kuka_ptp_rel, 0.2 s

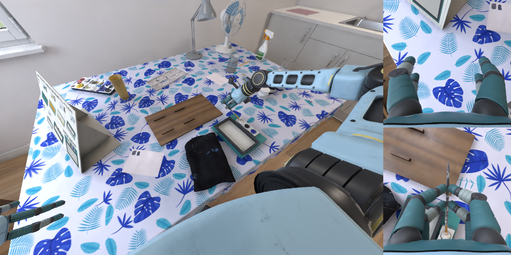R joints -29 105 5 96 121 -36 55, 512 -432 97, 46 26 -85, 50 -87 0, 0, tips 19 -7 130, 19 9 130, -19 8 131, -19 -9 131. L joints -2 147 -43 140 46 9 149, 351 360 122, 46 -21 -87, -42 -91 0, 112, tips 19 66 131, 19 -66 131, -19 -66 131, -19 66 131. Torso joints 622. Base. Head -26 52. Camera 120 -33 565, 55 -27 -79, -44 -90 0

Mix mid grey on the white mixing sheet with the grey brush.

R: PTP_REL {A1 1.36, A2 -0.33, A3 -1.17, A4 0.56, A5 -0.64, A6 -0.06, A7 0.44}
